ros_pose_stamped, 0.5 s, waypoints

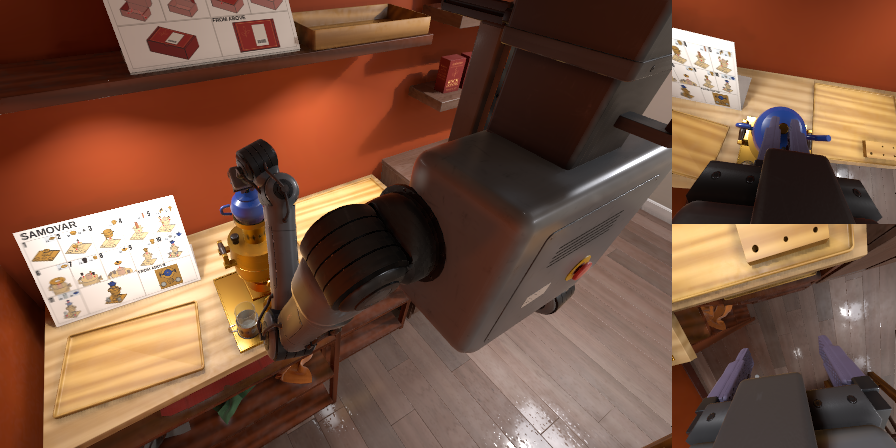R 367 -270 947, 16 -1 -99, -7 -100 0, 94. L 561 225 1192, 67 -2 -74, -4 -100 -1, 15. Base. Camera -185 415 1732, 63 -40 -67, -51 -86 3
right_pose: {position: {x: 0.3670, y: -0.2701, z: 0.9471}, orientation: {x: 0.996, y: -0.033, z: 0.079, w: 0.002}}
right_gripper: {position: 0.0940}
left_pose: {position: {x: 0.5610, y: 0.2255, z: 1.1920}, orientation: {x: 0.934, y: -0.017, z: 0.357, w: 0.003}}
left_gripper: {position: 0.0146}
base: {forward: 0.0000, left: 0.0000, turn_left: 0.000}

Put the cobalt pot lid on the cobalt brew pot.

right_pose: {position: {x: 0.3669, y: -0.2701, z: 0.9472}, orientation: {x: 0.996, y: -0.033, z: 0.079, w: 0.001}}
left_pose: {position: {x: 0.5609, y: 0.2253, z: 1.1907}, orientation: {x: 0.934, y: -0.017, z: 0.356, w: 0.003}}
left_gripper: {position: 0.0356}
base: {forward: 0.0001, left: 0.0000, turn_left: 0.000}
